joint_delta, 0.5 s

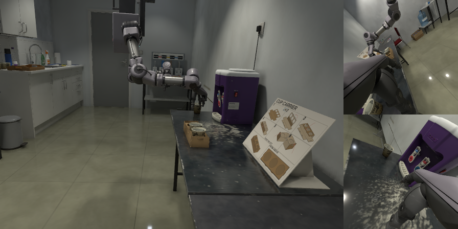R joints 7 39 79 -110 68 120, 475 -359 892, 0 -1 -100, 68 73 0, 96, tips 15 -13 123, 26 106 124, 5 106 125, -11 40 66, -27 38 59. L joints -7 7 113 -126 100 103, 301 82 923, 0 -14 -99, 3 99 -14, 71, tips 15 12 123, 26 -105 125, 5 -44 74, -11 -40 66, -27 -37 59. Torso joints 521. Base. Camera 140 -1762 1192, 12 96 -25, 99 -11 5

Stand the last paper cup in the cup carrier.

R581330516340604478500t500501500i500500500m500500500r500500500l500500500 L500501499502499500501t500500500i500501500m500500500r500500500l500500500 B500500500
